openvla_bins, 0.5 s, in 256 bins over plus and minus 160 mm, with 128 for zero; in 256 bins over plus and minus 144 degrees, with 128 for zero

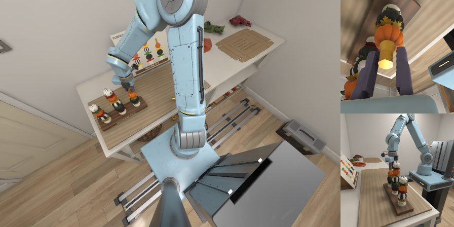R -217 -136 647, 0 46 89, 99 11 -6, 27. Camera 701, 0 -46 -89

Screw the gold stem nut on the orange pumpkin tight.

122 123 130 128 108 90 35
